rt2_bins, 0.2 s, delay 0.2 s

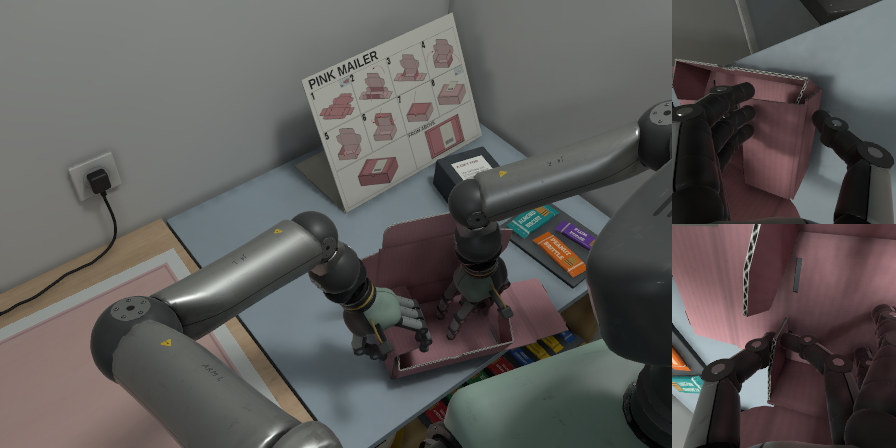R 509 -192 36, 6 -26 -96, -8 96 -26, 0, tips 0 -12 145, 23 84 142, 0 3 144, -23 79 144. L 456 8 84, -18 -44 -88, 7 88 -46, 54, tips 0 37 145, 23 -35 147, 0 -35 147, -23 -38 147. Base. Camera -78 323 1059, 63 -23 -74, -35 -94 0

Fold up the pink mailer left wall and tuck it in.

0 128 128 128 128 128 128 255 128 128 128 128 128 128 128 128 128 128 128 128 124 129 128 128 129 159 126 128 130 128 128 127 128 128 127 128 128 126 128 128 128 128
